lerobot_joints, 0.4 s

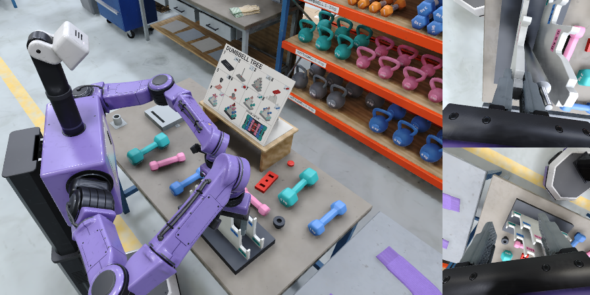R joints 146 79 58 110 -18 -141 28, 410 -390 402, 0 0 -100, -84 54 0, 66. L joints 100 -10 87 69 -45 -109 45, 443 -155 274, 0 0 -100, 93 38 0, 16. Torso joints 820. Base. Camera 243 -871 1181, 21 69 -70, 95 -30 -1
{"right_j1.pos": 146.3, "right_j2.pos": 79.4, "right_j3.pos": 58.5, "right_j4.pos": 110.1, "right_j5.pos": -18.3, "right_j6.pos": -140.6, "right_j7.pos": 27.8, "right_grip.pos": 70, "left_j1.pos": 99.5, "left_j2.pos": -10.0, "left_j3.pos": 87.3, "left_j4.pos": 68.8, "left_j5.pos": -45.1, "left_j6.pos": -108.5, "left_j7.pos": 45.3, "left_grip.pos": 17, "t1.pos": 819.9, "forward.pos": 0.0, "left.pos": 0.0, "turn_left.pos": 0.0}

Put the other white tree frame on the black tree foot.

{"right_j1.pos": 146.3, "right_j2.pos": 79.4, "right_j3.pos": 58.5, "right_j4.pos": 110.1, "right_j5.pos": -18.3, "right_j6.pos": -140.6, "right_j7.pos": 27.8, "right_grip.pos": 70, "left_j1.pos": 99.4, "left_j2.pos": -10.0, "left_j3.pos": 87.2, "left_j4.pos": 68.7, "left_j5.pos": -45.3, "left_j6.pos": -108.3, "left_j7.pos": 45.1, "left_grip.pos": 33, "t1.pos": 820.1, "forward.pos": 0.0, "left.pos": 0.0, "turn_left.pos": 0.0}
